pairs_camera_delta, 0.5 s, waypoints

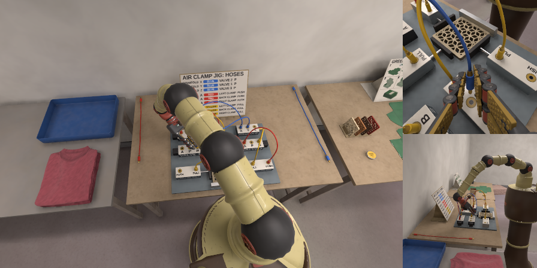R -51 63 1111, 57 74 35, -63 67 -40, 14. Base. Camera 1108, 0 -51 -86

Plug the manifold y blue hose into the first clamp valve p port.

position x=-8 y=+6 z=+22 grip=-14 | base forward=+0 left=+0 turn_left=+0.0
